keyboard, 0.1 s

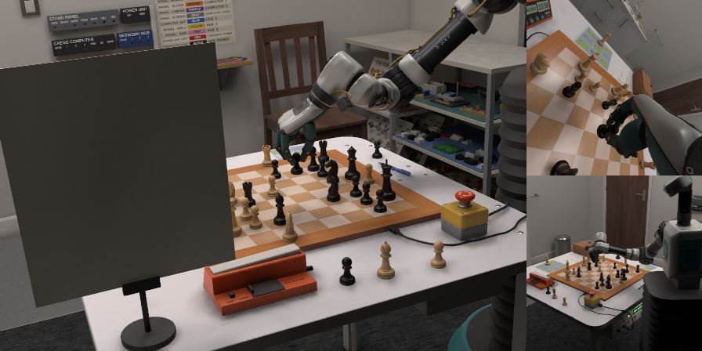R 43 464 1427, -3 97 24, -99 0 -13, 9, tips 15 34 124, 24 57 125, 6 58 125, -10 42 56, -22 42 51. Base. Camera 591, -2 33 94, 100 7 0

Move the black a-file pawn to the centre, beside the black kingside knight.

> d2 f16 w6 e1 x9
